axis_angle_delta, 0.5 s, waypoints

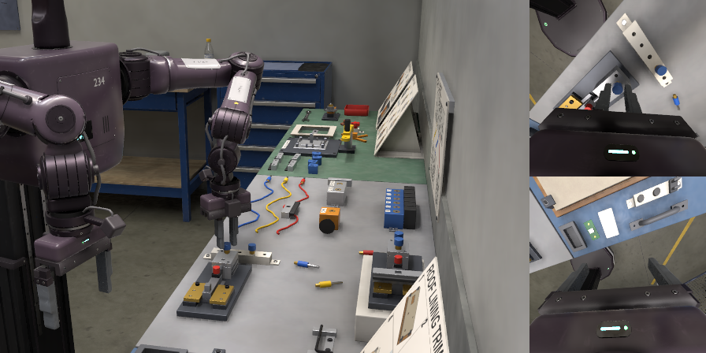R 384 -342 211, 0 0 -100, 0 -100 0, 110. L 343 198 87, 0 0 -100, 55 84 0, 23. Base. Camera 1018 -998 694, -41 86 -31, 90 43 -1

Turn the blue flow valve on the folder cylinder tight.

right position: 0.0 0.0 0.0
left position: 0.0 0.0 0.0; rotation: 0.09 0.08 -0.99 1.0; gripper: 0.0
base: 0.0 0.0 0.0
